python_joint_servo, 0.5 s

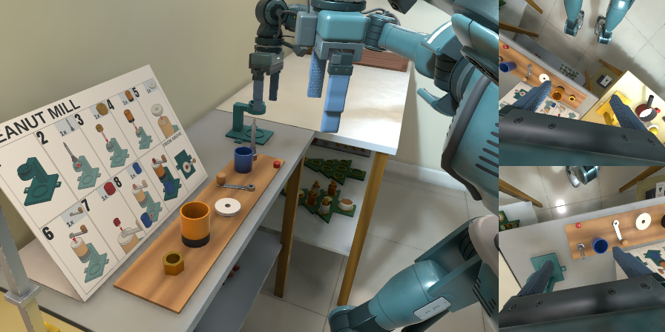R joints 78 81 -69 101 -83 97 -138, 400 -426 181, -1 13 -99, 37 92 12, 110. L joints 121 14 -87 97 -58 96 -95, 352 -8 340, 0 0 -100, 0 100 0, 110. Torso joints 351. Base. Camera 460 464 523, -3 -86 -52, -100 0 5
right.servo_j([1.359, 1.421, -1.205, 1.766, -1.445, 1.690, -2.411])
right.gripper.move(0.110)
left.servo_j([2.120, 0.252, -1.526, 1.694, -1.017, 1.676, -1.656])
left.gripper.move(0.110)
torso.move(0.351)
base.move(0.000, 0.000, 0.000)

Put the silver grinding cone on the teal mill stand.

right.servo_j([1.692, 1.338, -1.582, 1.722, -1.493, 1.669, -2.365])
left.servo_j([2.113, 0.250, -1.510, 1.688, -1.022, 1.691, -1.653])
torso.move(0.349)
